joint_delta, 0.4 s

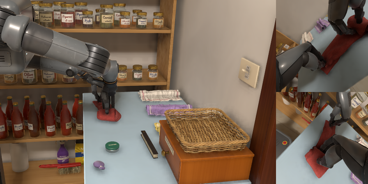R joints 71 15 -94 88 68 -53 3, 427 141 34, 1 -35 -94, 1 94 -35, 20, tips 17 27 124, 25 64 124, 6 64 124, -14 64 121. L joints -30 37 -12 123 15 -46 21, 400 314 20, 4 -2 -100, -100 8 -4, 0, tips 16 -44 123, 24 -50 125, 6 -47 125, -13 -47 121. Torso joints 689. Base. Camera 342 -1144 630, 17 92 -36, 99 -16 4

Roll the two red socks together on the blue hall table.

R465536512528470572490512t500495500i501506500m500507500r499507500 L501500499497501500500501t506471485i498519491m500510494r500499500 B500500500
